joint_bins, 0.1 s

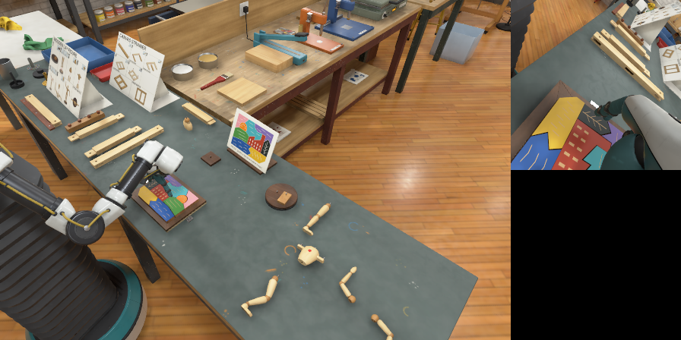R joints 11 42 98 79 -94 -69, 408 -342 950, 3 0 -100, 16 99 1, 96, tips 15 -14 122, 24 105 125, 6 109 125, -10 41 61, -22 40 55. Torso joints 453. Base. Camera -100 -1113 1887, 59 39 -71, 55 -83 0

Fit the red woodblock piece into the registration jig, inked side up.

136 135 127 137 121 133 255 128 128 128 128 128 128 128 128 128 128 128 128 128 128 128 128 128 128 128
